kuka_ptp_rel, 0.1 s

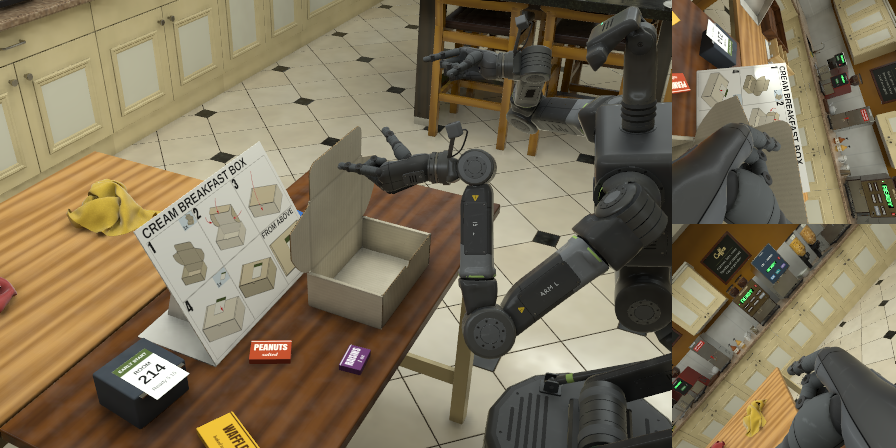R joints 71 46 -24 143 28 -98 137, 486 -192 375, 78 62 -11, 62 -78 -4, 72, tips 15 -12 123, 16 105 124, 6 44 74, -10 40 66, -22 39 60. L joints 53 27 -15 133 10 -89 140, 560 207 336, 83 -54 12, -54 -75 37, 72, tips 15 12 123, 16 -105 124, 6 -44 74, -10 -40 66, -22 -39 60. Torso joints 184. Base. Camera 239 1455 969, 25 -81 -53, -96 -29 -1

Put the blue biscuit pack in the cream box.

R: PTP_REL {A1 0.20, A2 -0.05, A3 0.02, A4 -0.03, A5 0.10, A6 -0.12, A7 -0.03}
R: GRIP(71.7)
L: PTP_REL {A1 -1.20, A2 0.73, A3 2.77, A4 -0.65, A5 1.33, A6 -0.66, A7 1.12}
L: GRIP(71.7)
